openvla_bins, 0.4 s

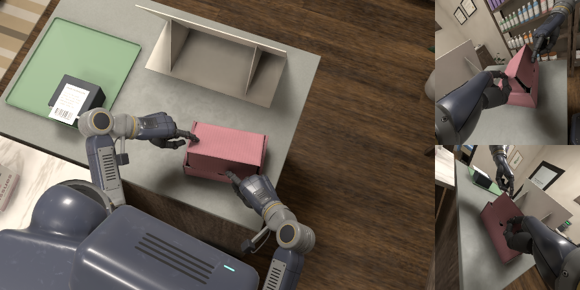R 70 125 1151, -18 5 98, -48 -87 -5, 0, tips 33 78 94, 28 110 122, 5 40 64, -10 37 59, -22 38 55. L -119 2 1162, 30 43 85, -90 42 11, 0, tips 32 -78 94, 29 -111 121, 5 -40 64, -10 -38 59, -22 -38 55. Base. Camera 2096, 0 -34 -94

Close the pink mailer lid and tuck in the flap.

129 139 128 128 128 128 0 128 128 128 128 129 127 128 128 128 128 128 128 128 128 128 136 136 131 134 125 125 0 128 128 128 128 128 128 128 128 128 128 128 128 128 128 128 128 128 128
